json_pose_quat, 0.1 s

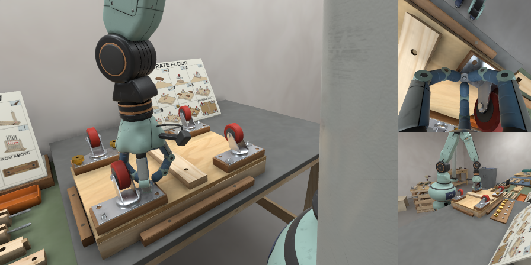R 301 155 79, 0 0 -100, -7 100 0, 14, tips 0 -16 133, 13 7 132, -13 7 132. Base. Camera -81 286 352, 76 -53 -39, -59 -81 -5
{"arm": {"position": [0.301, 0.155, 0.079], "rotation": [0.001, 0.034, -0.999, 0.001], "gripper": 0.014, "thumb": [0.000, -0.016, 0.133], "index": [0.013, 0.007, 0.132], "middle": [-0.013, 0.007, 0.132]}, "base": [0.000, 0.000, 0.000]}

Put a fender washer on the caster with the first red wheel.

{"arm": {"position": [0.301, 0.155, 0.077], "gripper": 0.000, "thumb": [0.000, -0.015, 0.132], "index": [0.009, 0.005, 0.130], "middle": [-0.010, 0.006, 0.131]}}
